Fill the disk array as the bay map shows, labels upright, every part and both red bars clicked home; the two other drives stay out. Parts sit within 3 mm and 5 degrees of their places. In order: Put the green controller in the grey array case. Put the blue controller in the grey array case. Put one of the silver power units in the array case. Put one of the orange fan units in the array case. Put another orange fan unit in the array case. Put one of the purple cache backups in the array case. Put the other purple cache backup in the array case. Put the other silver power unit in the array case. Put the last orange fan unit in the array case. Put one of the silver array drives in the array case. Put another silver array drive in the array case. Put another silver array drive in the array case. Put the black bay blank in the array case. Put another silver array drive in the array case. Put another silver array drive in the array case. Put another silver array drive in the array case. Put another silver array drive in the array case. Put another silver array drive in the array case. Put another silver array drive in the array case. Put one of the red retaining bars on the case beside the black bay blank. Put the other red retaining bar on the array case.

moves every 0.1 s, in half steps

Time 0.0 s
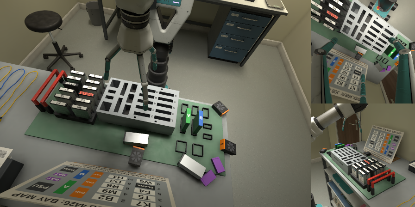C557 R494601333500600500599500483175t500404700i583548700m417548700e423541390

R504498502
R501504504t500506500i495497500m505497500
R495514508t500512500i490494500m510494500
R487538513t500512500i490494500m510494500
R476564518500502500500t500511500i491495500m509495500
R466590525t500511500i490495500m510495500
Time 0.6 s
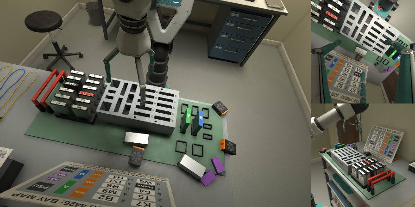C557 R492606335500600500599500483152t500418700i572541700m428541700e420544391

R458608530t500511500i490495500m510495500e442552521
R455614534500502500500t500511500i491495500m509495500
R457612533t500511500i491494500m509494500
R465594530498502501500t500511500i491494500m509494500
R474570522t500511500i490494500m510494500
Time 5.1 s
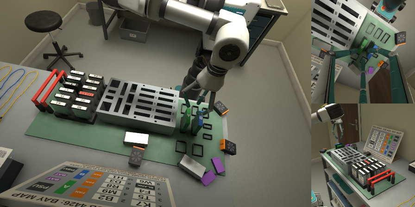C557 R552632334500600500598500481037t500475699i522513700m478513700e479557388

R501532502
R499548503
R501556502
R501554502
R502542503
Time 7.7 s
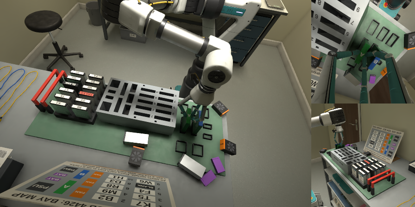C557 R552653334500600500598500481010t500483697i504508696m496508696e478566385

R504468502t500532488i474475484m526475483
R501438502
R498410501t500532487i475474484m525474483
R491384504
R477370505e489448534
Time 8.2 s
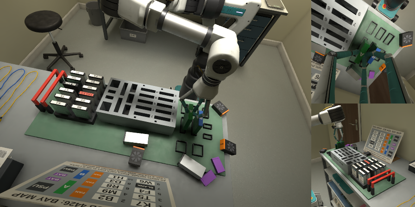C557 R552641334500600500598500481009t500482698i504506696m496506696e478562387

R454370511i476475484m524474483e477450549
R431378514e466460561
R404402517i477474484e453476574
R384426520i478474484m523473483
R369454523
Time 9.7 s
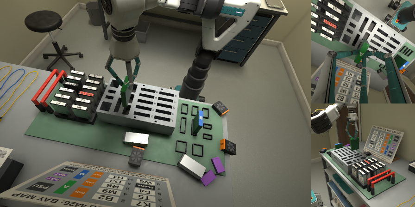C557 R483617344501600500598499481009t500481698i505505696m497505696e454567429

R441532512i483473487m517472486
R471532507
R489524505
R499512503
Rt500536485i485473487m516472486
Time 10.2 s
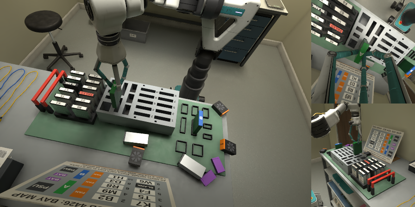C557 R475623346500600500598500481009t500480698i505505696m497505696e453570433

hold
Ri486473488m515471487
hold
hold
R504512499
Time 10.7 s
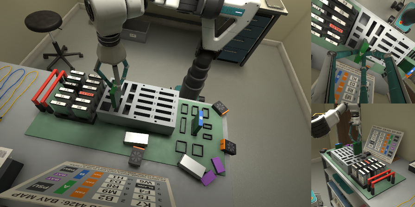C557 R475623346500600500598500481009t500480698i505504696m497504696e453570433

R503524498503502501500i487473488m514472487
R503532498
R503528498
R503522501
R504516502
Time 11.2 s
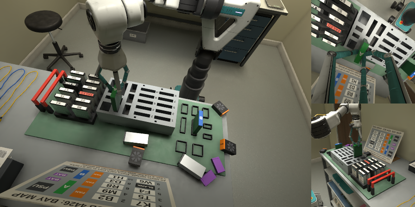C557 R475629345500600501598500480009t500480698i505504696m497504696e453572432

R502516503
R503516501
hold
hold
hold
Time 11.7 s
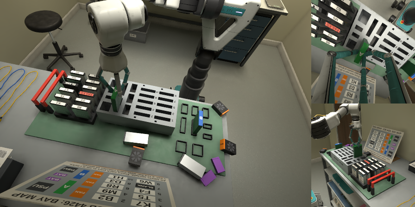C557 R476630345499600501598501480009t500480698i506504696m497504696e453572432

R501510504
hold
hold
R499506503
R499500503
R499490503
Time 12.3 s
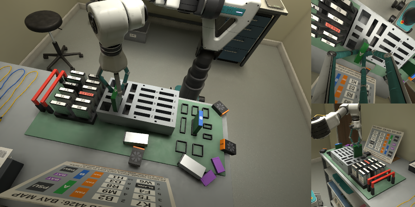C557 R475630345499600501598501480009t500480698i506504696m497504696e453573432

R502480503
R502468503e503484501
R504460502e503482501
R504462502e502488499
R506472501e502492499
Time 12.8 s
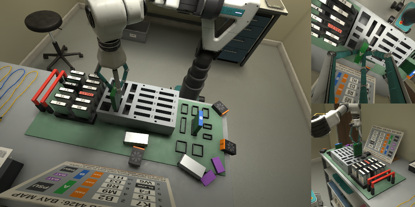C557 R475626345500600501598500480009t500480698i506504696m497504696e453570432

R504482502e500498500
hold
hold
Rt500538484
hold
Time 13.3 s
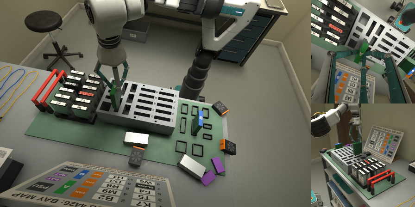C557 R475624345500600501598500480009t500480698i506504696m497504696e453570431

hold
R504508502499502498500
R504518502499504498500
R504524502
R504524502
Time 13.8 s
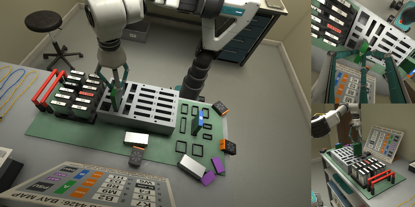C557 R475626345501600501598500479009t500480698i506504696m497504696e453571432

R504520502
R504518502
R503516501
R503516501
hold
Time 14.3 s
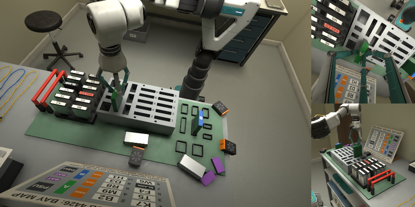C557 R476631345501600501598500479009t500480698i506504696m497504696e452572432

hold
R502500503
hold
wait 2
R503506501t500551474i480469484m520469483
R503520501t500558466i469464474m531464473
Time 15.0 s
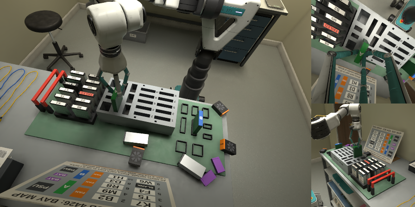C557 R475632345501600501598499479009t500480698i506504696m497505696e452573433

R504546502t500556468i467463472m533463471
R502568503t500553471i466463472
R502580503
R501580502
R501574502
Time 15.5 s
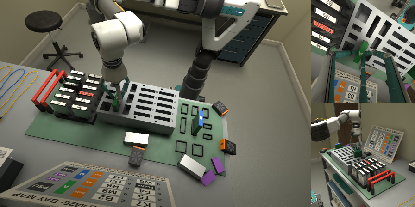C557 R476644345501600501598499479008t500478698i505502696m497503696e452576433

R501566502e498514504
R501554502
R501544504
R499542503t500553476i452473463m545472464
Rt500553478m545473465
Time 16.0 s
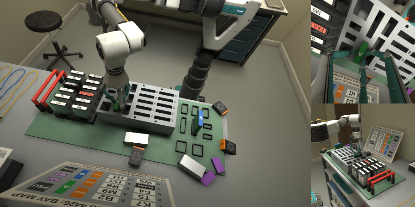C557 R476651345500600500598500478007t500478694i505502695m499502694e452578433

R498534504
R498530504502500499500
hold
hold
R501510504t500540486i462477475m534478477
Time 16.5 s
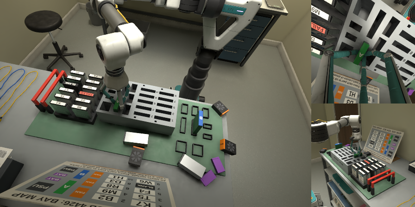C557 R476652345500600499598500478008t500479694i505503695m499504694e452578434

R501494504t500514497i486492494m513492494
R501486504t500499500i500499500m500499500
R502482503m501498500
R505466504i500498499m501498499
R507448503t500499500m500498499
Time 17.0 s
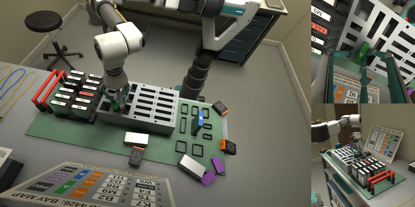C557 R475650345501600501598500478013t500478695i508506697m497506696e452578434

R523436499t500498500i499498499
R547438496
R582454490t500497502i505503501m494503502e511474466
R610472486t500496503i511507502m486507503e514472452
R631486484500498500500t500496504i512507503m484507504
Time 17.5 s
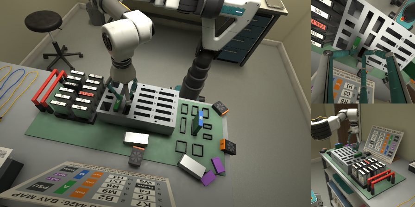C557 R485641344500600500598500478022t500474697i512507697m491507696e453574429

R641494482t500498502i509505502m488505503
R646496482500498500500t500501501m494502502
R646498482t500503501e535474418
R646498482500498500500
R646500482m499500500
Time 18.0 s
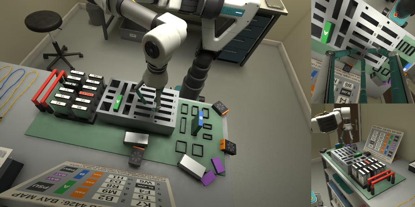C557 R512640340500600500598500479036t500474700i521512699m480512699e459568413

R646498482t500501500
R646500482e556478411
R646500482e564480408
R647498480499498498500e573480407
R648498482e579484408
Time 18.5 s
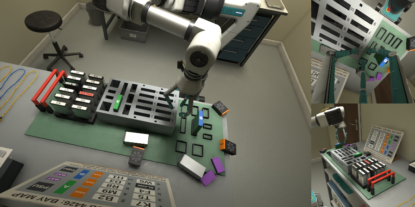C557 R540640335499600500598501480036t500475700i521512699m479512699e471563394

R644502483e584486412
R631514484e580492422
R611526487
R577534490
R546536497
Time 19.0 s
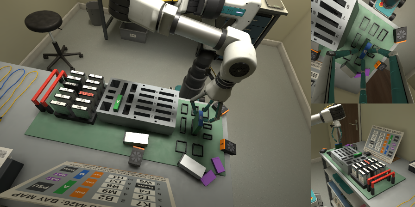C557 R564644332500600500598501481036t500475700i521512699m479512699e486562379

R522526500
R508514502
R504504502500498500500
hold
hold
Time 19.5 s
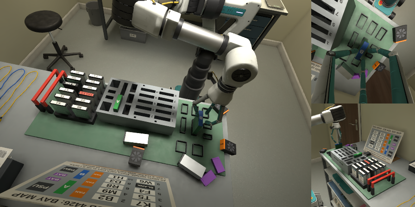C557 R566647331500600500598500481036t500475700i521512699m479512699e488564377

hold
R504510502
R504520502
R504528502
R504526502t500503500i498499500m502499500
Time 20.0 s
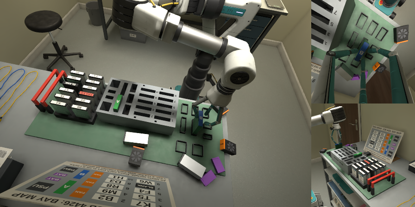C557 R566650331500600500598500482036t500475700i521512699m479512699e488565377

R502520503t500509500i493496500m507496500
R502512503t500503499i496498499m504497499
Rt500514496i483490494m518490494
Rt500501500i501500500m503498500
Rt500502500i500499501m501499500
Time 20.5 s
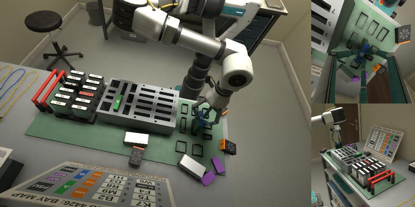C557 R566652332500600500598500482020t500481699i512509698m489509698e488567376

Rt500515495i488490495m511490495
Rt500528488i470480484m527480485
Rt500533486i464477480m533477481
Rt500533486i474477484m526477484
R504494502t500535485i477476485m525475484
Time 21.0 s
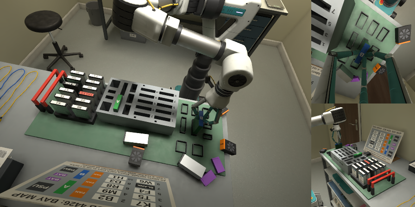C557 R566653332500600500598500482010t500483698i503507695m495507696e488567376

R503484501t500533487i478475486
R503466501m524474484
R503434501
R499404503t500533486i479474485m523473484e495454518
R490378507e490440528
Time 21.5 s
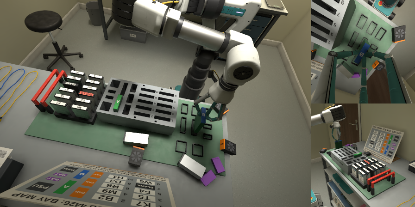C557 R566645331500600500598500482010t500482698i503507695m495507696e488563377

R475364514i481474486m522473485e480438539
R451366524e466444553
R428380535i482474486m521473485e447460568
R402406544e430474584
R384430552t500535485i483474487m519473486
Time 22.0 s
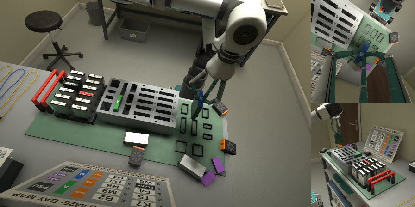C557 R554620337500600500598500481009t500481698i504506695m496506696e481553388

R372458557
R366476561i484473487m518473486
R363488561
R363494561i485473488m517473487e422538618
R363498561
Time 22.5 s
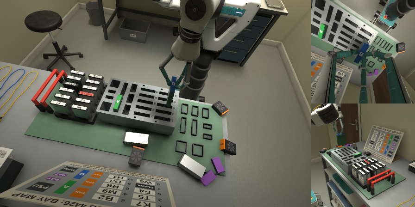C557 R527616348500600500598499482009t500481698i504505696m495505696e464557409

R363498561t500536485i487473489m515472487
R363496561
R363496561
R363496561i488473489m513472488
R366498561
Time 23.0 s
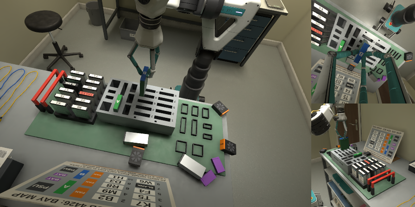C557 R500616359501600500598499482009t500480698i504505696m495505696e453567432

R369502559t500537484i489473489
R380508554
R410520542
R442532528
R472532516
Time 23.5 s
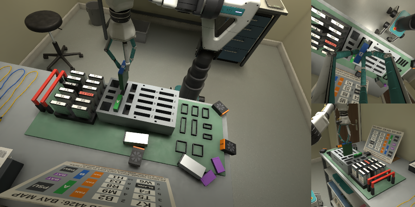C557 R480620368501600500598500482009t500480698i504504696m495504696e450576448

R488526508
hold
hold
hold
hold
hold
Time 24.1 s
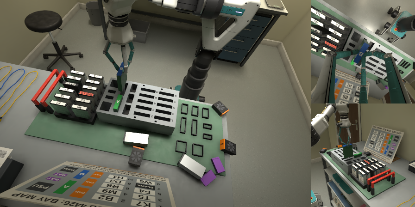C557 R479623368500600500598500482009t500480698i504504696m495504696e450578450

R506512501500498500500
R506528498502498499500
R506534498
R504530499
R504522502
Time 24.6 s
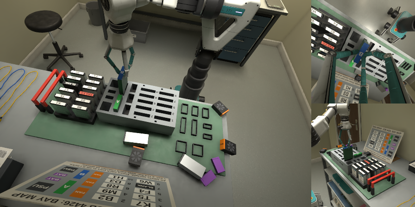C557 R479628368501600501598500483009t500480698i504504696m495504696e450579451

R504518502
R504516502t500538484i490473490m512473489
R503516501
hold
hold
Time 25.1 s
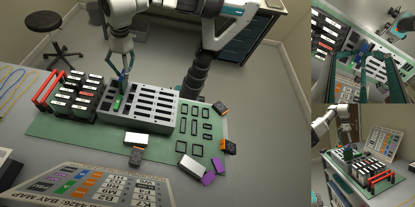C557 R480632368501600501598500482009t500480698i504504696m495504696e450580451

R504500502500500500500
R504498502
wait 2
R501506502t500552472i483470484m520469483
R501520502t500560464i472464475m531464474
R501546502t500557468i470463474m533463472
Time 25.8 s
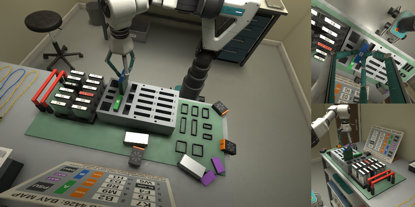C557 R480632368501600501598499482009t500480698i504505696m495505696e450580452

R503568501t500554471
R502580503
R502580503t500556470
R501574502
R501566502
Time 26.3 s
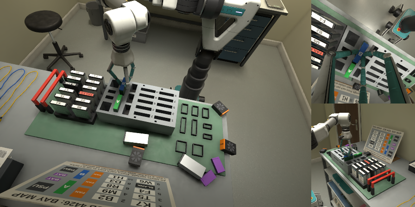C557 R480647368501600501598499482008t500478698i504503696m495503696e450583454

R499556503
R499548503t500553475i454472464m547472464
hold
Rt500553478
R498530504t500552478i455472466
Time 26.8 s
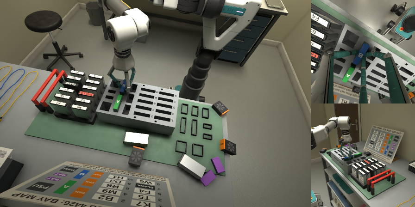C557 R480652368500600500598500482007t500479695i502504694m497504695e450584454

hold
R499526503
hold
R499524503t500540486i465478477m537477476
R499508503t500514497i487492494m513492494
R499492503t500499500i500500501m500500501
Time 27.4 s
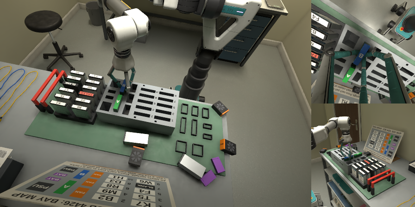C557 R480652368500600500598500482009t500481695i503505695m496505695e450584454

R502486503t500497500i501499500m499499500
R502480503t500499500i499498500m501498500
R502462503t500499500i499498499m501498499
R504446499t500497500i501499499m499499499
R516434487500502500500t500487502i515505501m486505500
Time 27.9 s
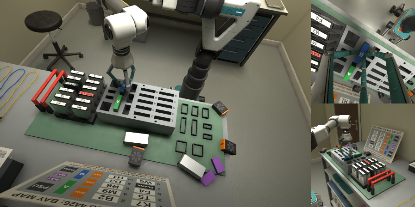C557 R479650368501600501598499482014t500478695i505507696m494507697e450583454

R529432471500504500500t500480503i530512502m471512501
R552448445500510500500t500482503i527513503m474513502
R572466420500514500500t500491502i515508502m485508502
R588484404500516500500t500499501
R596492395498516501500t500502501i500500501m500500501e522468369
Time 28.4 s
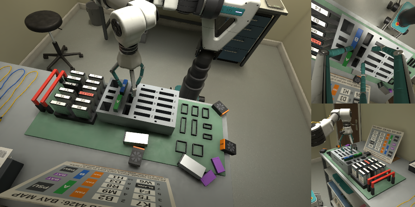C557 R489640357501600501597499476068t500457699i534520699m466520699e451579439

R598496391498518501500t500503501
R600498390498518501500t500504500
R600498390498518501500t500503500
R600500390498518501500
R600498390498518501500e564482375
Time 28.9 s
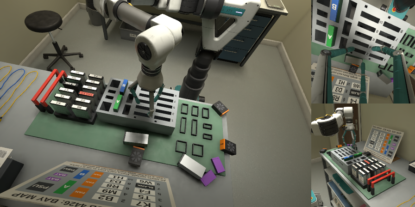C557 R507639335500600501594500465065t500461699i533519700m466519699e459574412

R600498390497518499500e570484380
R600498390497518499500e576486386
R600498390497518499500e584490388
R600498390498518501500e590492393
R598500391498518501500
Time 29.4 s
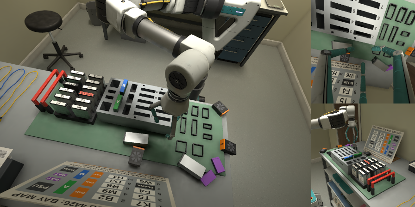C557 R526639313500600501589500454064t500462699i533519700m466519699e474570388

R596508395497520502500
R590522401496520501500
R575552420
R553580442497508499500e560538449
R531592468
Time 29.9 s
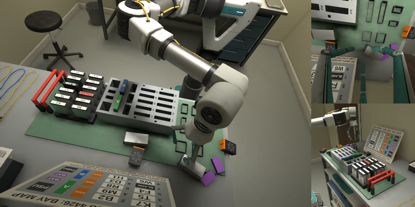C557 R541646295500600500583501444064t500462699i533519700m466519699e492573372

R516586485
R507562496
R503540501
hold
hold
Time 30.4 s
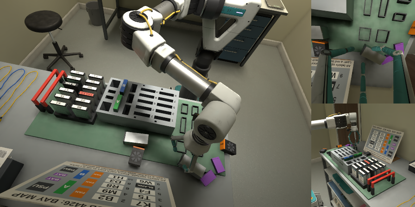C557 R543658292500600500583500444064t500462699i533519700m466519699e494579370

hold
hold
R502516503
R502536503
R502548503
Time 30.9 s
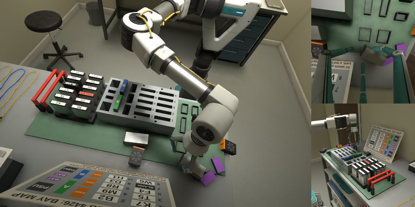C557 R543662293500600500583500444064t500462699i533519700m466519699e493580370

R502550503
R502546503
R502542503
R504536502
R503528501t500503500i498499500m502499500
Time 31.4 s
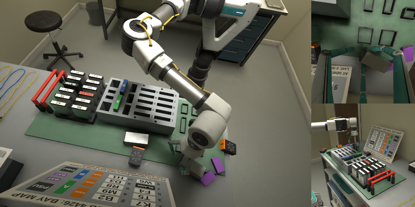C557 R543671293500600500583500444064t500462699i533519700m466519699e494585370

R503518501t500508500i493496500m507496500
Rt500511500i490494500m510494500
Rt500503499i495497499m505498499
Rt500507498i491494498m509495498
R501500502t500506498i490495497m510495497
